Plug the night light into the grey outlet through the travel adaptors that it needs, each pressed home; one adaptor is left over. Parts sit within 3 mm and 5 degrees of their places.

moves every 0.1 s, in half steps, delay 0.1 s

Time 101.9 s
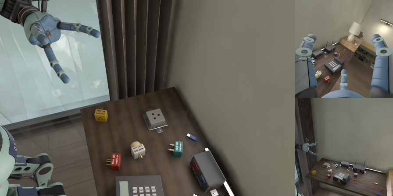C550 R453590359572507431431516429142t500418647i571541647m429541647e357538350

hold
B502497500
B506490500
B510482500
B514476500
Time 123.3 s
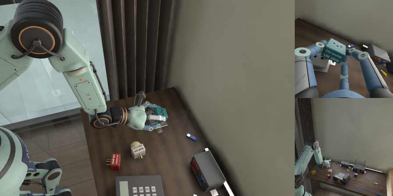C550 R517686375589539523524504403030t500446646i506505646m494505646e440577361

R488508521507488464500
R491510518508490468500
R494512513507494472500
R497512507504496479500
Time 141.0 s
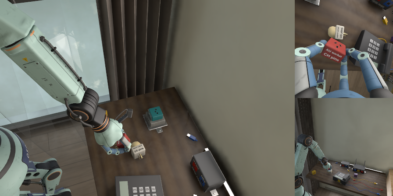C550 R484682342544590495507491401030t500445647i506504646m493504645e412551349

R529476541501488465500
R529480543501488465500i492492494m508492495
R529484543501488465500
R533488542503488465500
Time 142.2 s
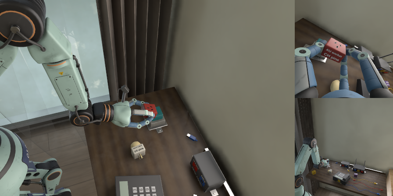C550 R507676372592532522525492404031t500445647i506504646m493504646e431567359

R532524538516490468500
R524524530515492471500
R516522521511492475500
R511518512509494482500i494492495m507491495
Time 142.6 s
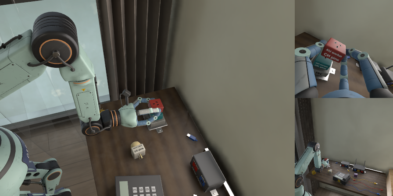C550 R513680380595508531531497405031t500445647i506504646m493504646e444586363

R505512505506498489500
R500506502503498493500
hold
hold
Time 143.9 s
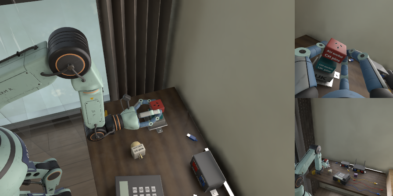C550 R515685383594500533533499406028t500448646i504505645m495505645e450597365

R500512498
R500514498
R500514498
R502514498
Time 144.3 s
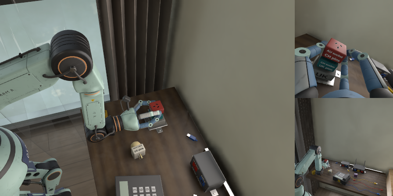C550 R514687383594500533533499406028t500448646i504505645m495505645e450600365

R502512498
R500516498
R500518498
R500518498
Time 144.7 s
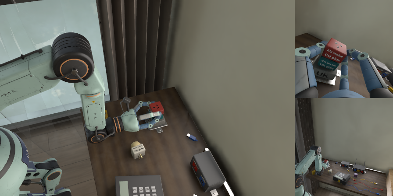C550 R514689383594500533533500406028t500448646i505505645m495505645e451602366

R500518498
R500522498m539475450
R500526498
R500530498
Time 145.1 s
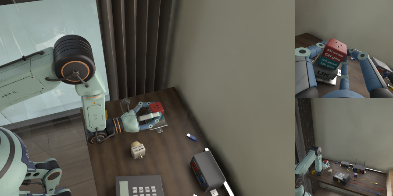C550 R514690383594498533533501406028t500448646i506505646m497505645e452604366

R500532498i459474448
R502502500498500502500
R502500500495500503500
hold
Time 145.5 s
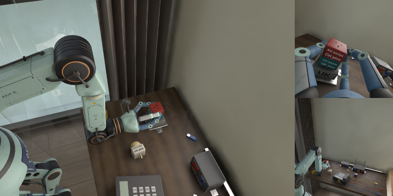C550 R514690383594499533533503406028t500448646i506505646m497505645e452604366

hold
hold
hold
R500496498494500501500
R500490498
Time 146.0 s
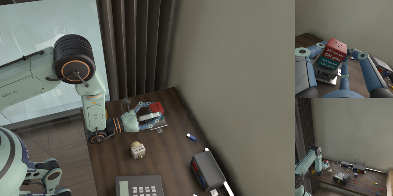C550 R514690383594499533533501406028t500448646i506505646m497505645e452603366

hold
R502496498
R502498498
hold
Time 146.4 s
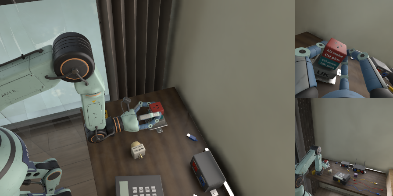C550 R514690383594501533533499406028t500448646i505505645m496505645e451601366

hold
Rt500504501i484488486m514489487
Rt500478498i510503501m489504501
Rt500474496i510504501
Rt500472494m491505502
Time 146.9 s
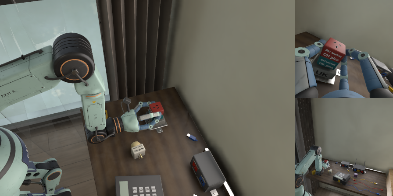C550 R515689382594500533533499406037t500438646i507504645m492504644e451602365

Rt500490500i506503502
Rt500505503
Rt500512504
Rt500510503
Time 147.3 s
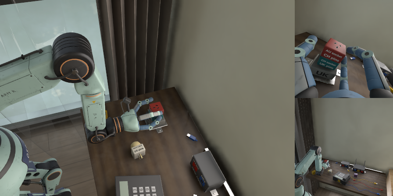C550 R515689383594500533533499406057t500424645i515509647m485509646e451601365

hold
hold
R486496493
R473492487
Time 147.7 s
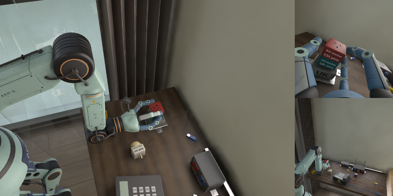C550 R514689382594501533533499406053t500431647i515509647m485509646e451602365

R466488484495492505500
R465488487489482508500
R465490489486476511500
R464494491484474513500
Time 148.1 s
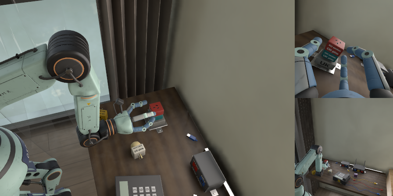C550 R506687380591507541541496409053t500431647i515509647m485509646e450597361

R460496492484472513500
R458498492485470515500
R457498490483470516500
R457498490482470514500
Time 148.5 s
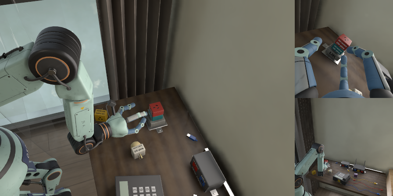C550 R497687378579522557560491420053t500431647i515508647m485509646e448587350

R458500492484470513500
R458500494483470516500
R458500494483472516500
R456502494483472516500
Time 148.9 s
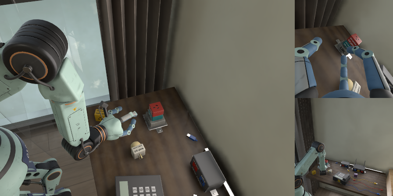C550 R487687377563538568576488436053t500431647i515508647m485509646e442578343

R456502492483470516500
R456502494484470513500
R454504495484472513500
R453506497483472516500
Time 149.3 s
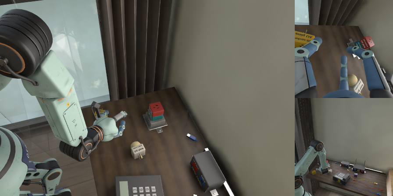C550 R476688375542552574589490456053t500431647i515508647m485509646e436570339

R453506499483472516500
R455506499484472513500
R462510502486476513500
R471512506486480511500
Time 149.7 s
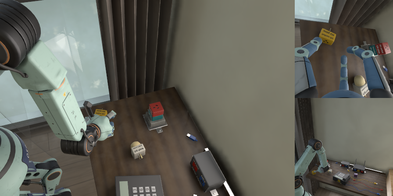C550 R466690375521565573597496476053t500431647i515508647m485509646e432565340

R484510509489484508500
R494508509495488505500
hold
hold
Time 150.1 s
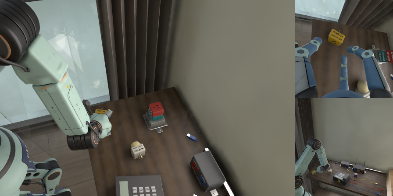C550 R462692376510570571599499487053t500431647i515509647m485509646e431565342

hold
R497506507
R498514513498500502500
R498524523
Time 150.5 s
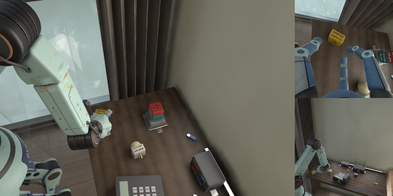C550 R462693377510570570599500487053t500431647i515508647m485509646e432565342

R500528529
R500532531
R502530530
R501526526
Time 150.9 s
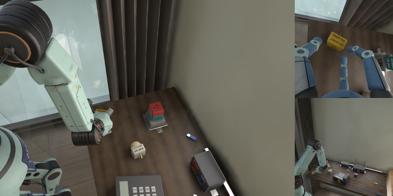C550 R462700383509571570599501487053t500431647i515509647m485509646e436570346

R500520518
R498514513
R500508510
R499504506
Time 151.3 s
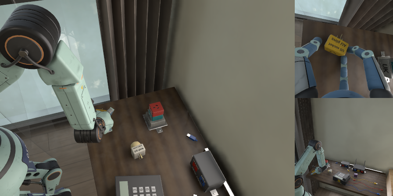C550 R462704387509571570599500487053t500431647i515509647m485509646e439573349

hold
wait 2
Rt500513500i495497500m504498500
hold
Rt500512500i495497500m504498500
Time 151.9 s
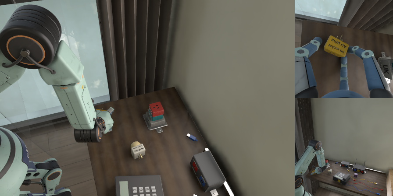C550 R462704388509571570599500487050t500434647i514508647m485508647e439574350

Rt500507500i494497500m504497500
Rt500506500i495497500m504497500
Rt500500499i499499499m505497500
Rm505497500
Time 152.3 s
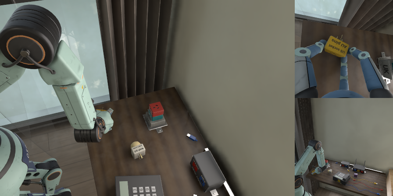C550 R462704388509571570599500487036t500445647i509506648m490506647e439574350

Rm506496499
Rt500505500i494496497m504497497
Rt500510500i489494495m508495494
Rt500514500i485492492m511492491
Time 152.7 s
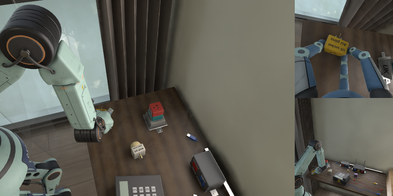C550 R462704388509571570599500487034t500443646i508505646m494505648e439574350

hold
Rt500513500i488492493m512492492
hold
hold
R504482499
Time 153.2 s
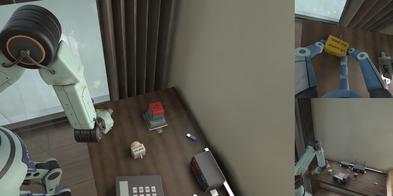C550 R462704388509571570599500487030t500445647i505504646m493504647e439574350

R508464500500498498500
R515456505498494488500t500513499
R522460508493490477500
R526464509492488469500
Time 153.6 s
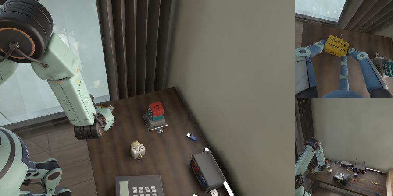C550 R464698388510571570599496489030t500445647i505504646m493504647e435569350

R526466509491486467500
R526470509491486467500
R528472509489486465500
R529474511489486467500
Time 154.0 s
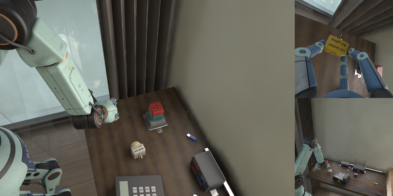C550 R470690390521572567596472500030t500445647i505504646m493504647e428563352

R529476511487484468500
R527478511487484468500
R526478509486484468500
R528478509486484468500
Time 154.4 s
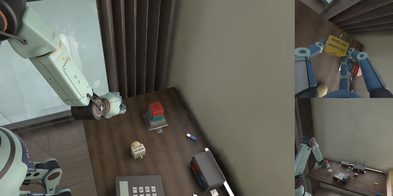C550 R476685393531571563585450514030t500445647i505504646m493504647e424559354

R527480511486486470500
R527482511484486471500
R529482511482484471500
R529482511480484471500
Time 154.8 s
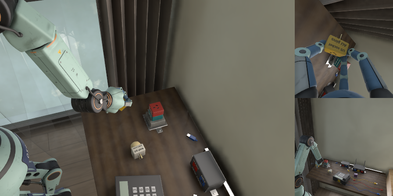C550 R483680395541570559569434530030t500445647i505504646m493504647e420557356

R526484509480484471500
R526484509480484471500
R526486509478484474500
R528486509478484474500
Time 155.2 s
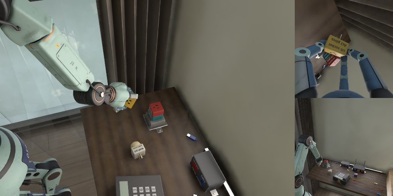C550 R489677397549568554548427548030t500445647i505504646m493504647e418556358

R528486509477484474500
R528488507475484476500
R528488507475484476500
R528488507475484476500
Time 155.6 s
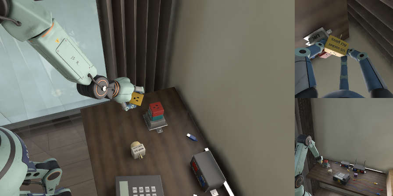C550 R496674398556568548527430566030t500445647i505504646m493504647e417556359

R529490504473484479500
R529490502473484479500
R527490501471484479500
R528490498470484482500
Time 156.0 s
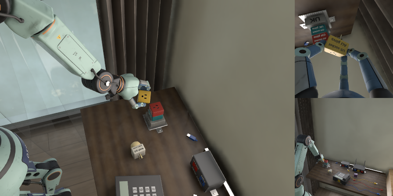C550 R502671399561567542507442581030t500445647i505504646m493504647e417556361

R526492497470484483500
R523492493471484485500
R520494488469484486500
R515498485467484488500
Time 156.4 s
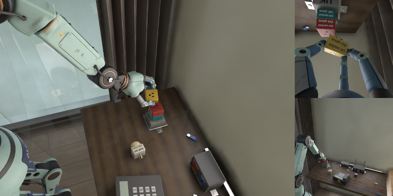C550 R508670398565567535490462592030t500445647i505504646m493504647e417557362

R509506486468484492500
R506512489471484496500
R502516491475484497500
R501516496482488500500
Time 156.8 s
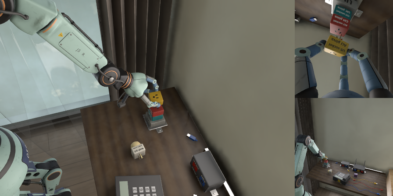C550 R511671395566570527477485596030t500445647i505504646m493504647e418557363

R502512498488492500500
R500508498
R500502498498498500500
R500500500
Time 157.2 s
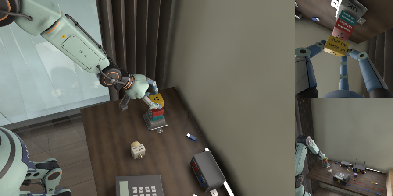C550 R511674394565573524470495595030t500445647i505504646m493504647e419558364

hold
hold
R500494500
R502490500
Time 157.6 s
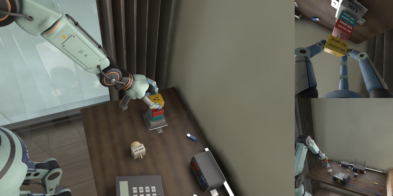C550 R511674394564573524470495595030t500445647i505504646m493504647e420558363

R506494501498500500500
R509498502
R505500503500502502500
hold
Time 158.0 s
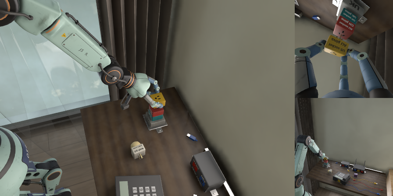C550 R512672395564573523470496595030t500445647i505504646m493504647e419558363

R500500500500500500500
hold
R500502500t500517498i484490489m517490488
R500506498t500533494i471482473m530482473
R500508498t500548485i460476451m541476451
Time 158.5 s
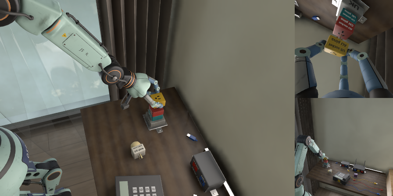C550 R512673395564573523471496595030t500445646i504504646m493504646e419558364

R500510498498498500500t500549483i460475448m542475447
R500510500t500549483i460475448m542475447
R500510500500500500500
R500510500
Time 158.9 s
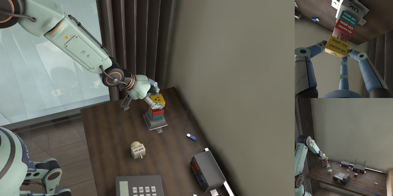C550 R512675394564574523470496595028t500448646i503505645m494505646e421559364

R500512500t500548483
R500512500
R500512500
R500512500
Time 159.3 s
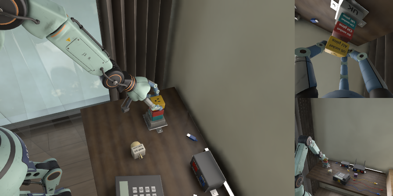C550 R512677394564574523470496595028t500448646i503505645m494505646e422561364

R500514500
R500514500
R500516500
R500518500
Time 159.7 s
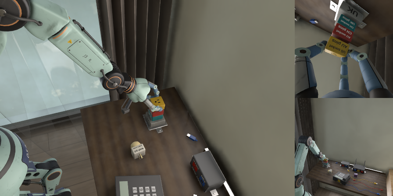C550 R512679394564573523470496595028t500448646i503505645m494505646e423562365

R500520500
R500522500
R500522500
R500526500
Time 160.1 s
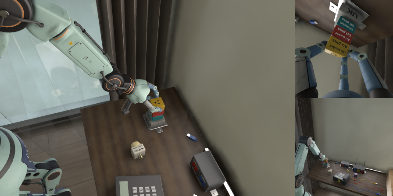C550 R512680394565573523470497595028t500448646i502505645m494505646e424563365

R500530500
R500532500
R504502501500500502500
R502502502
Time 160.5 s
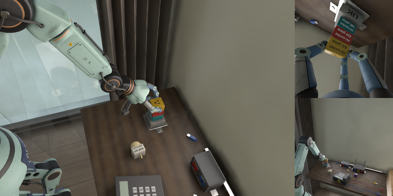C550 R512681394565572522469498595028t500449646i502505645m493505646e425563366

R502504502503502504500
hold
R502504500502500502500
hold
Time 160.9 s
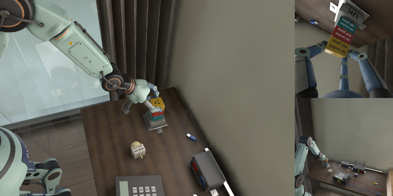C550 R512680394564573522470497595028t500448646i502505645m494505646e424563365

R500504500
R500498500503502504500
R500492500
R500494502
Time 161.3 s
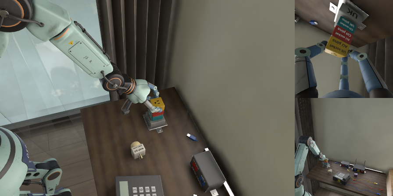C550 R512680394564574523470496595028t500448646i503505645m494505646e424562365

R500498502
hold
hold
Rt500504501i484487484m518488484
Rt500478498i512504501m491503500
